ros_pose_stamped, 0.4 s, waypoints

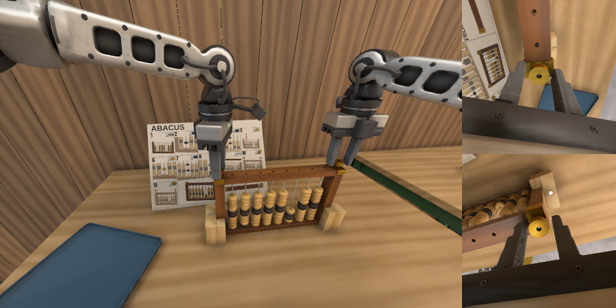R 543 -137 223, 0 0 -100, 34 -94 0, 35. L 414 147 222, 0 0 -100, -99 -12 0, 35. Base. Head 17 27. Camera 128 27 418, 85 27 -45, 30 -95 0
right_pose: {position: {x: 0.5432, y: -0.1366, z: 0.2233}, orientation: {x: -0.985, y: -0.171, z: 0.000, w: 0.000}}
right_gripper: {position: 0.0346}
left_pose: {position: {x: 0.4138, y: 0.1468, z: 0.2222}, orientation: {x: -0.750, y: 0.662, z: -0.001, w: 0.001}}
left_gripper: {position: 0.0352}
base: {forward: 0.0000, left: 0.0000, turn_left: 0.000}
head: {pan: 0.302, tilt: 0.471}

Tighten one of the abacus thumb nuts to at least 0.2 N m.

right_pose: {position: {x: 0.5429, y: -0.1364, z: 0.2236}, orientation: {x: -0.980, y: -0.197, z: 0.000, w: 0.000}}
right_gripper: {position: 0.0000}
left_pose: {position: {x: 0.4132, y: 0.1471, z: 0.2221}, orientation: {x: -0.766, y: 0.643, z: -0.002, w: 0.002}}
left_gripper: {position: 0.0002}
base: {forward: -0.0002, left: 0.0001, turn_left: 0.000}
head: {pan: 0.300, tilt: 0.472}
